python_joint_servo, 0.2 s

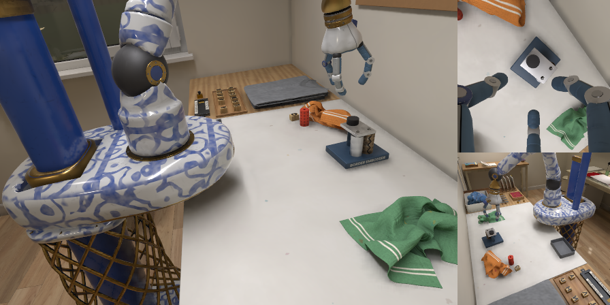R joints -44 28 -44 107 29 43 58, 544 72 217, 21 2 -98, 28 -96 4, 62, tips 0 -46 147, 30 18 147, -31 18 147. Torso joints 580. Base. Camera 184 -614 463, 4 87 -49, 98 -12 -13
arm.servo_j([-0.760, 0.496, -0.769, 1.864, 0.510, 0.745, 1.020])
arm.gripper.move(0.062)
arm.move_thumb(0.000, -0.046, 0.147)
arm.move_index(0.030, 0.018, 0.147)
arm.move_middle(-0.031, 0.018, 0.147)
torso.move(0.580)
base.move(0.000, 0.000, 0.000)

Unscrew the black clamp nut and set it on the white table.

arm.servo_j([-0.812, 0.577, -0.866, 1.793, 0.587, 0.846, 1.378])
arm.gripper.move(0.050)
arm.move_thumb(0.000, -0.034, 0.147)
arm.move_index(0.026, 0.016, 0.147)
arm.move_middle(-0.027, 0.016, 0.147)
